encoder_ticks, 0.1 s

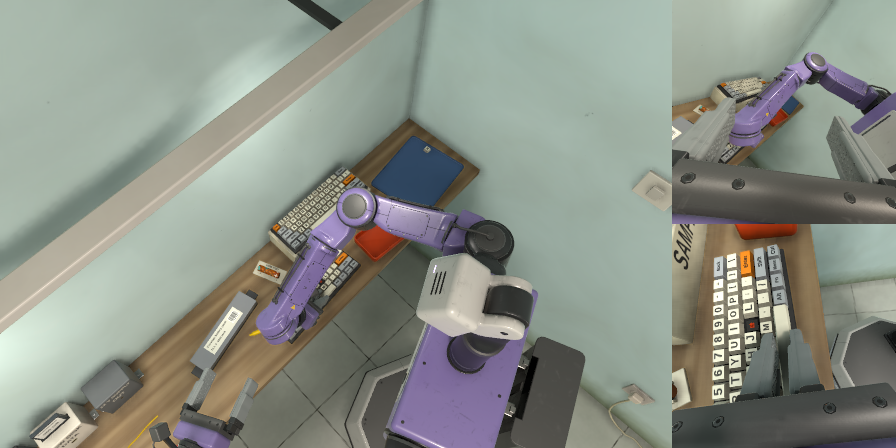R joints 84 6 65 83 36 140 130, 407 -105 49, -20 -68 -71, -96 28 0, 15. L joints 142 88 42 116 152 70 -77, 432 207 385, 7 -99 -14, -90 -13 41, 94. Torso joints 823. Base. Camera 157 264 1376, 20 -40 -89, -91 -41 -3
3003,2119,2788,2987,2461,3640,3531,15,3666,3053,2521,3362,3782,2849,1171,94,823,0,0,2048

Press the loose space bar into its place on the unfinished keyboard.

3002,2119,2788,2986,2460,3639,3532,13,3666,3053,2521,3363,3782,2849,1171,94,823,0,0,2048
